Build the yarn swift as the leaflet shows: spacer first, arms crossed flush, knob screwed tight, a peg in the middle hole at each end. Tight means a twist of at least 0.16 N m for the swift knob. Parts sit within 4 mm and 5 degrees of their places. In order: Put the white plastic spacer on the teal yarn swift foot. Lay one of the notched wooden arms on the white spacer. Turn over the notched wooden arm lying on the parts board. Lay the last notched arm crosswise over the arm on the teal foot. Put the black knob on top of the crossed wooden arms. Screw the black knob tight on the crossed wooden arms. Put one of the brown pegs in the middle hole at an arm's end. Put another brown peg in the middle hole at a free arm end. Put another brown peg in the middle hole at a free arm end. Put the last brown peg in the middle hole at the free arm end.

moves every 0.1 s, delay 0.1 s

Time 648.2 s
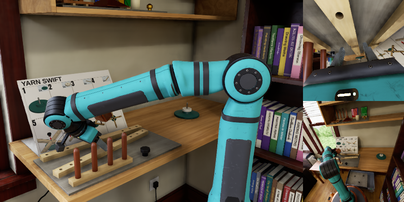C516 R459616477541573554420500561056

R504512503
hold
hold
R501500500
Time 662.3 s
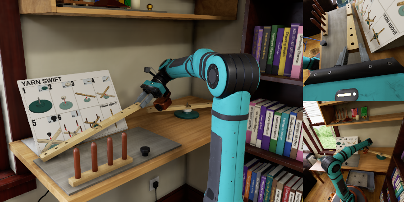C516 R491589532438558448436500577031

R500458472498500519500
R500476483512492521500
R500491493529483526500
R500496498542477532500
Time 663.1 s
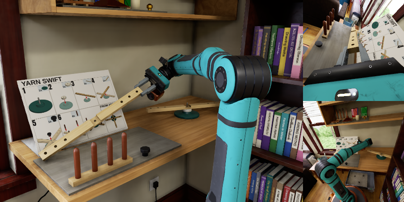C516 R491573523426540445435437542032

R501499498555472539500
R500499498554472539500
R500498498554471540500
R500498499553471540500
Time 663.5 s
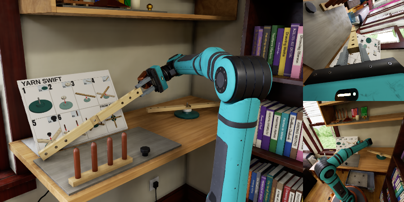C516 R491573523426541446466409477032

R500498499553471540500
R500499499553471540500
R500499499551472538500
R500498499548474536500
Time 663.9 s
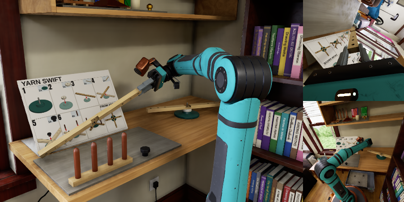C516 R491573523426540446519435426032

R500498499541478530500
R501500500532483524500
R501507505521488513500
R501518513513491504500
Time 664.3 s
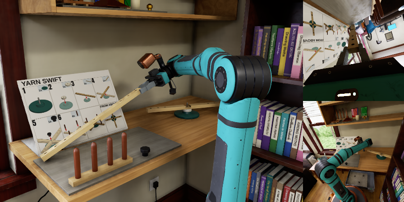C516 R491573523426539446554488417032

R500533522509493496500
R499546529509493491500
R498557532510493488500
R498564531511493487500
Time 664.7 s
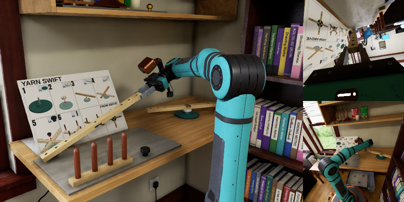C516 R491582528430545444562499422031

R498567527511494486500
R498567522512495486500
R499562516512496487500
R499556510511498488500
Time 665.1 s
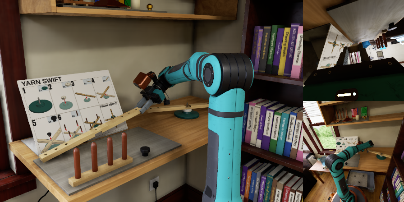C516 R490602538441559445568499426032

R500545505509499491500
R500534502507500493500
R501520500
R500509500
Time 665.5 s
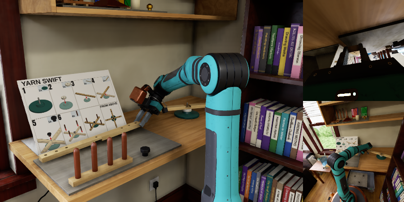C516 R490619541449570450569499428032

hold
R500500499501500499500
R500499499501500499500
hold
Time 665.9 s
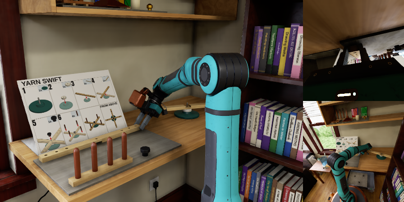C516 R490621541450572452569499428032

R500498499501500499500
hold
R500499498501500499524
hold
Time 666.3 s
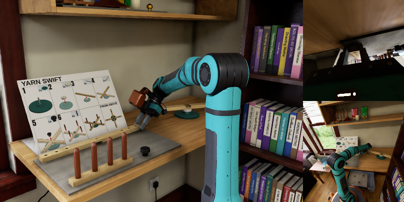C516 R490621541451572452569499428032

hold
R500499499
R496498496
R489496489
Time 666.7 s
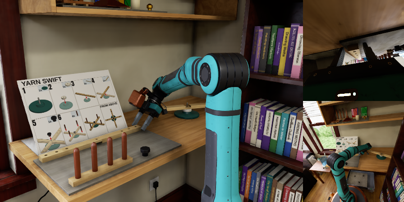C516 R490621541451573452569499428056

R477494477
R463494464501500500500
R450495453
R441496445501499500500
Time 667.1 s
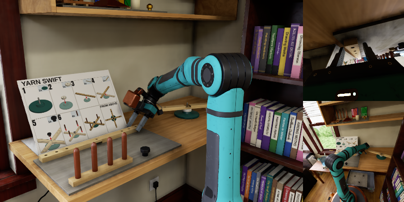C516 R482620534451573453569499428056

R438498443501499500500
R439499443
R447500450
R458502459
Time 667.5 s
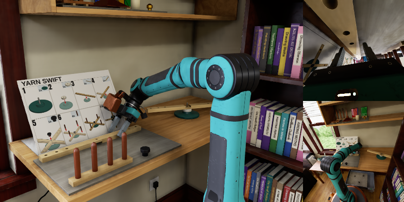C516 R463620516452574453570500429056

R472502472
R485501485
R494500493
hold
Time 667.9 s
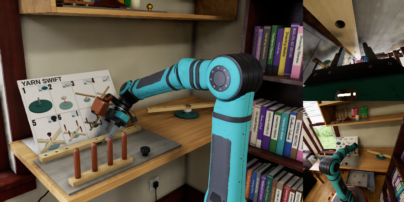C516 R454621507452574453570500429056

hold
hold
R500499500500500500460
R500499500500500500460
R500499500500500500460
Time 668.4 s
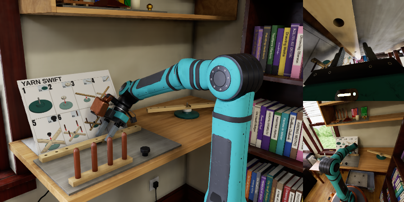C516 R454621507452574453570500428048

R501500499501500500468
R501498499
R502489499
R504478499
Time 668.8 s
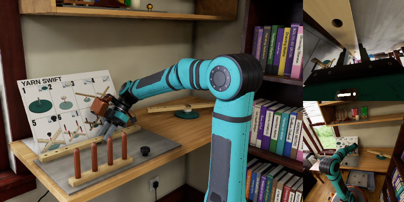C516 R454621507452574453570500428032

R515462499500500500500
R530451499
R549446501
R563447504
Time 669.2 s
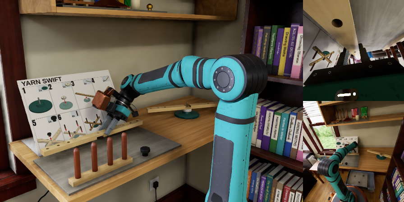C516 R457612507452574453570500428032

R572453510
R577460518
R578469527
R578478536
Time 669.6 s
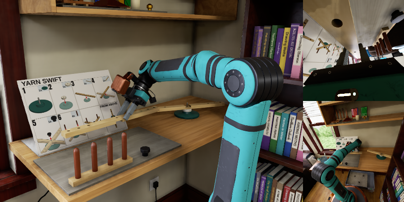C516 R478597510451574453570501428032

R576487544
R574493550
R569497551500503499500
R563499548500507499500
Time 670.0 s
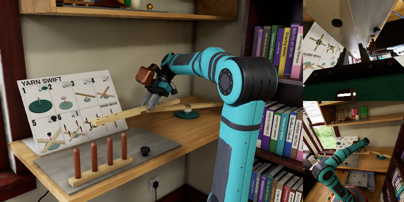C516 R502591523451574453570501428032

R554500543500515500500
R545499537500521500500
R537500533500527500500
R532499530500529500500
